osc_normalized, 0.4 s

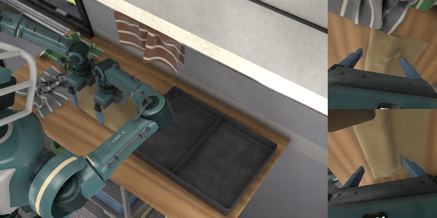R 443 -10 42, 0 0 -100, 100 -2 0, 108. L 446 116 44, 1 0 -100, 100 -1 1, 108. Base. Camera -255 -763 1290, 51 38 -78, 60 -80 0

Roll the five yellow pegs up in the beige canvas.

[-0.005, 0.000, -0.029, 0.000, 0.000, 0.000, -0.97, -0.005, -0.001, -0.034, 0.000, 0.000, 0.000, -0.97, 0.000, 0.000, 0.000]
